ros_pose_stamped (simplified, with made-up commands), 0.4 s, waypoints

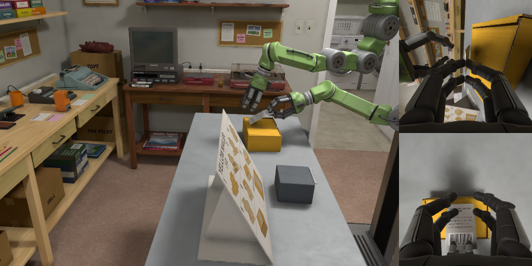R 668 25 1039, 35 2 -94, 6 -100 0, 29, tips 18 -22 147, 18 23 146, -18 23 146, -18 -23 147. L 564 31 1019, 92 7 -37, -37 -2 -93, 0, tips 19 5 145, 18 -6 146, -18 -7 146, -18 5 146. Base. Camera 759 1456 1522, 8 -91 -40, -100 -9 1
right_pose: {position: {x: 0.6685, y: 0.0249, z: 1.0389}, orientation: {x: -0.984, y: -0.029, z: -0.176, w: 0.006}}
right_gripper: {position: 0.0293}
right_thumb: {thumb_x: 0.0184, thumb_y: -0.0225, thumb_z: 0.1466}
right_index: {index_x: 0.0184, index_y: 0.0228, index_z: 0.1465}
right_middle: {middle_x: -0.0184, middle_y: 0.0227, middle_z: 0.1464}
right_ring: {ring_x: -0.0184, ring_y: -0.0225, ring_z: 0.1467}
left_pose: {position: {x: 0.5643, y: 0.0313, z: 1.0192}, orientation: {x: -0.606, y: 0.566, z: -0.380, w: 0.410}}
left_gripper: {position: 0.0000}
left_thumb: {thumb_x: 0.0187, thumb_y: 0.0050, thumb_z: 0.1453}
left_index: {index_x: 0.0184, index_y: -0.0061, index_z: 0.1457}
left_middle: {middle_x: -0.0184, middle_y: -0.0066, middle_z: 0.1457}
left_ring: {ring_x: -0.0184, ring_y: 0.0046, ring_z: 0.1455}
base: {forward: 0.0000, left: 0.0000, turn_left: 0.000}

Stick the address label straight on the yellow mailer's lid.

right_pose: {position: {x: 0.6384, y: 0.0370, z: 0.9989}, orientation: {x: -0.998, y: -0.030, z: -0.047, w: 0.002}}
right_thumb: {thumb_x: 0.0184, thumb_y: -0.0227, thumb_z: 0.1467}
right_index: {index_x: 0.0184, index_y: 0.0226, index_z: 0.1463}
right_middle: {middle_x: -0.0184, middle_y: 0.0234, middle_z: 0.1462}
right_ring: {ring_x: -0.0184, ring_y: -0.0235, ring_z: 0.1465}
left_pose: {position: {x: 0.5629, y: 0.0332, z: 0.9966}, orientation: {x: -0.626, y: 0.589, z: -0.347, w: 0.375}}
left_thumb: {thumb_x: 0.0187, thumb_y: -0.0065, thumb_z: 0.1393}
left_index: {index_x: 0.0184, index_y: 0.0120, index_z: 0.1367}
left_middle: {middle_x: -0.0184, middle_y: 0.0104, middle_z: 0.1375}
left_ring: {ring_x: -0.0184, ring_y: -0.0128, ring_z: 0.1367}
base: {forward: 0.0000, left: 0.0001, turn_left: 0.000}
